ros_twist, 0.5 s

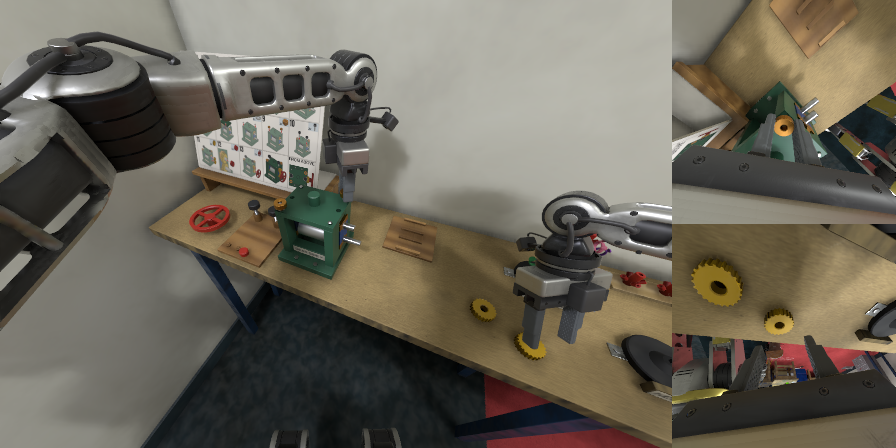R 256 -358 897, -50 -5 -86, 11 -99 0, 55. L 515 -28 1008, 0 0 -100, -98 -19 0, 25. Base. Camera 122 -1 1291, 72 -1 -70, -1 -100 0

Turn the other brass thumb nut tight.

right_twist: {linear: {x: 0.000, y: 0.000, z: 0.000}, angular: {x: 0.00, y: 0.00, z: 0.00}}
right_gripper: {position: 0.055}
left_twist: {linear: {x: 0.001, y: -0.001, z: -0.001}, angular: {x: 0.00, y: 0.00, z: -2.24}}
left_gripper: {position: 0.014}
cmd_vel: {linear: {x: 0.000, y: 0.000}, angular: {z: 0.000}}
